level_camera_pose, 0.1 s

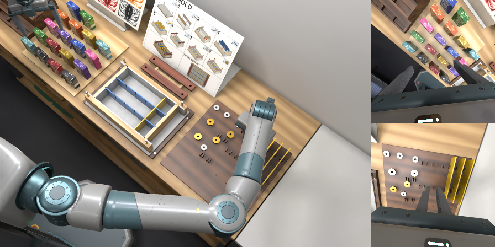R 236 1254 481, -1 100 0, 77 1 -64, 21. L -556 1156 923, 0 100 0, 98 0 21, 128. Camera 1379, 0 91 41, 100 0 0
R559813370499600500577501436021 L361789481500600500598500521128

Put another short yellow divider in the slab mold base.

R573814365500600500577500436021
